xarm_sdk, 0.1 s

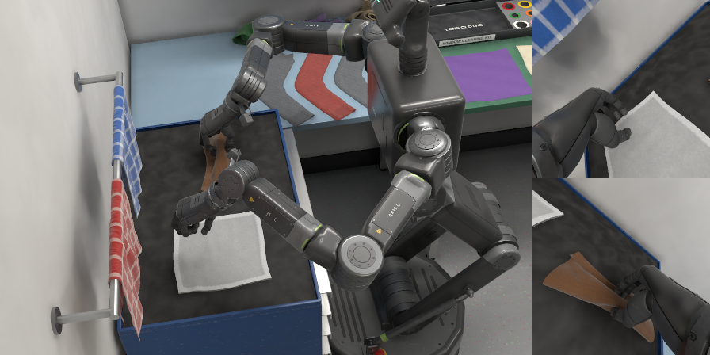R 499 -88 992, 0 0 -100, 100 -3 0, 19, tips 15 23 124, 24 57 126, 6 57 125, -10 43 56, -22 41 51. L 574 229 1042, 8 -2 -100, -98 17 -9, 25, tips 15 -27 124, 24 -66 126, 6 -67 125, -10 -41 66, -22 -39 60. Base. Camera 474 1300 2286, -5 -70 -72, -99 13 -6
right.set_servo_cartesian([499.4, -88.1, 991.8, -179.7, 0.2, 88.1])
right.set_gripper_position(167)
right.move_thumb(15.0, 23.1, 124.5)
right.move_index(23.9, 56.7, 125.8)
right.move_middle(5.8, 57.1, 125.0)
right.move_ring(-10.1, 42.7, 56.0)
right.move_little(-22.0, 41.5, 51.2)
left.set_servo_cartesian([574.3, 229.1, 1042.0, -175.0, -0.2, -100.1])
left.set_gripper_position(217)
left.move_thumb(14.7, -27.1, 124.2)
left.move_index(23.7, -66.4, 125.5)
left.move_middle(6.1, -66.8, 125.2)
left.move_ring(-10.3, -40.6, 66.2)
left.move_little(-21.6, -39.1, 59.9)
base.move(0.0, 0.0, 0.0)

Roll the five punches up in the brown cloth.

right.set_servo_cartesian([499.4, -87.5, 998.7, -179.8, 0.2, 88.1])
right.set_gripper_position(34)
right.move_thumb(16.9, 42.9, 119.5)
right.move_index(21.8, 46.5, 121.9)
right.move_middle(5.6, 48.1, 121.0)
right.move_ring(-10.2, 42.9, 55.6)
right.move_little(-21.6, 41.5, 51.3)
left.set_servo_cartesian([574.5, 229.2, 1041.5, -175.0, -0.2, -100.1])
left.move_thumb(15.4, -26.9, 124.2)
left.move_index(23.8, -66.3, 125.6)
left.move_middle(6.3, -66.6, 125.3)
left.move_ring(-10.3, -40.6, 65.8)
left.move_little(-21.3, -39.1, 60.0)
